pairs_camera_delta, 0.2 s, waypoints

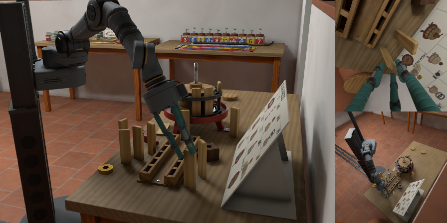R 57 110 1007, 43 90 2, 56 -28 78, 36. Base. Camera 556, -2 -95 -32

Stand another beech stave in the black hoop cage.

position x=+2 y=+8 z=+2 rotation rx=+0.0 ry=+0.1 rz=+0.1 | base forward=+0 left=+0 turn_left=+0.0
